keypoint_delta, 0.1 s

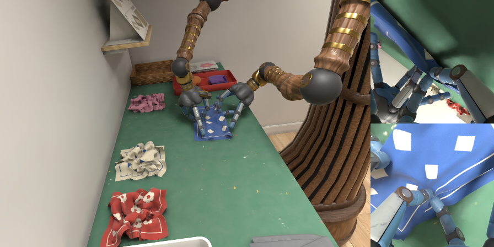R 7 629 1045, 23 97 2, -97 23 -8, 0, tips 0 -12 178, 146 0 157, 0 7 175, -146 0 157. L 116 605 1051, -76 64 -6, 64 77 6, 0, tips 0 7 176, 146 0 157, 0 -11 173, -146 0 157. Base. Camera 644, -5 52 85, 99 10 0

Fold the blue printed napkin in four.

R499501500504500500495502499t500518489m500494497r500500501 L500500500503504500497497499t500495497i500500500m500509495r500500500 B500500500
